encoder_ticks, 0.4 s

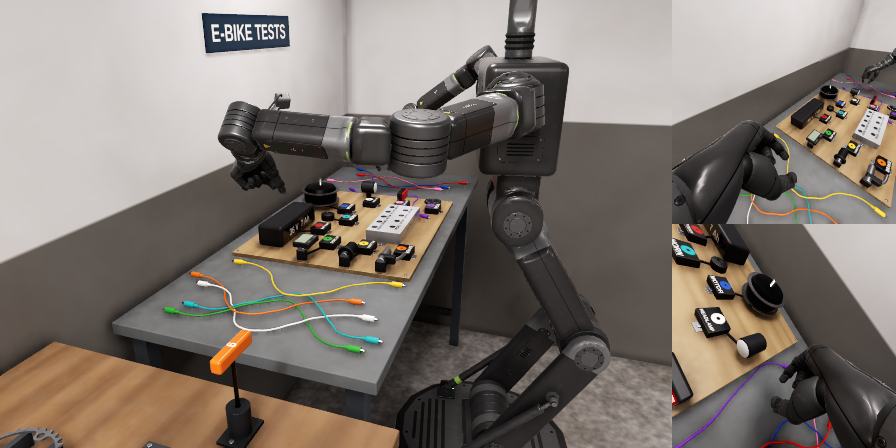R joints -2 98 -36 86 -41 20 121, 367 -591 927, 3 -10 -99, 96 28 0, 11, tips 15 29 125, 15 67 126, 6 44 74, -10 41 66, -21 39 60. L joints 83 60 -78 67 131 -78 -25, 495 320 1115, -37 -44 -82, -77 64 0, 10, tips 15 -29 125, 15 -64 126, 6 -44 74, -10 -40 66, -21 -39 60. Torso joints 387. Base. Camera 155 1320 1421, 19 -92 -35, -98 -20 -2
2022,3163,1638,3026,1580,2281,3423,11,15,29,125,15,67,126,6,44,74,-10,41,66,-21,39,60,2988,2728,1160,2808,3541,1161,1761,10,15,-29,125,15,-64,126,6,-44,74,-10,-40,66,-21,-39,60,387,0,0,2048

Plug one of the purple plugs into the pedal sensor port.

2156,2896,1790,2840,1271,2501,3180,11,15,28,125,15,67,126,6,43,74,-10,41,66,-21,39,59,2987,2727,1160,2806,3541,1161,1760,10,15,-29,125,15,-64,126,6,-44,74,-10,-40,66,-21,-39,59,388,0,0,2048
